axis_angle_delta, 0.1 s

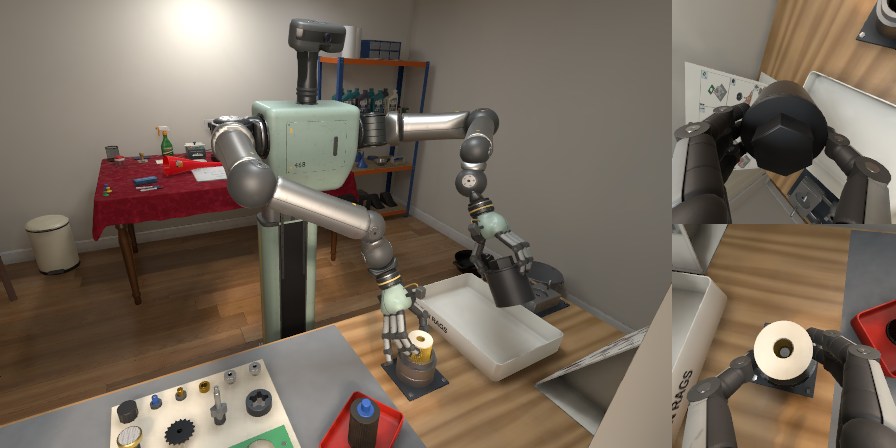R 638 39 98, 60 17 -78, 27 -96 -1, 53, tips 0 -35 144, 23 33 147, 0 36 147, -23 80 145. L 658 268 251, 63 4 -78, -74 -28 -61, 84, tips 0 51 144, 23 -46 146, 0 -51 146, -23 -43 146. Base. Camera 1136 -472 710, -80 44 -42, 46 88 5

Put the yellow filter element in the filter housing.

right position: -0.1 -0.1 0.6; rotation: -0.06 0.98 0.20 0.2; gripper: 5.4; thumb: 0.0 -0.1 0.0; index: 0.0 0.1 -0.1; middle: 0.0 0.1 -0.1; ring: 0.0 0.0 0.0
left position: 0.0 0.0 0.1; rotation: 0.75 -0.66 -0.05 0.1; gripper: 6.9; thumb: 0.0 -4.3 -1.0; index: 0.0 2.4 -0.3; middle: 0.0 2.4 -0.2; ring: 0.0 2.3 -0.3
base: 0.0 0.0 0.0
